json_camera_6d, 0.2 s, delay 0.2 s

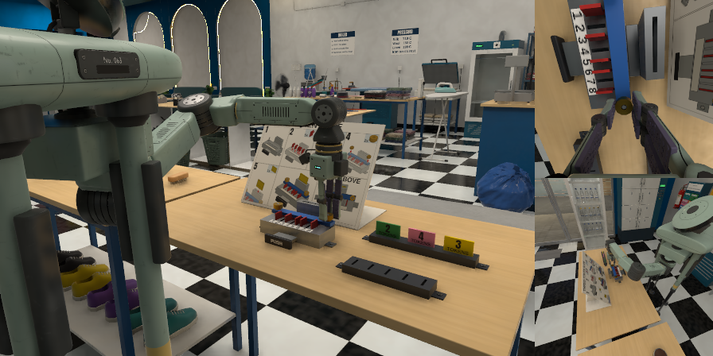R 151 83 996, 2 97 25, 70 -20 69, 25. Base. Camera 415, -3 -97 -26
{"arm": {"position": [0.151, 0.083, 0.996], "rotation": [-0.713, -0.161, 0.682, 0.701, -0.198, 0.685], "gripper": 0.025}, "base": [0.000, 0.000, 0.000]}

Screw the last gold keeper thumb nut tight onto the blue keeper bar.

{"arm": {"position": [0.152, 0.083, 0.997], "rotation": [-0.559, -0.198, 0.805, 0.829, -0.162, 0.535], "gripper": 0.000}, "base": [0.000, 0.000, 0.000]}
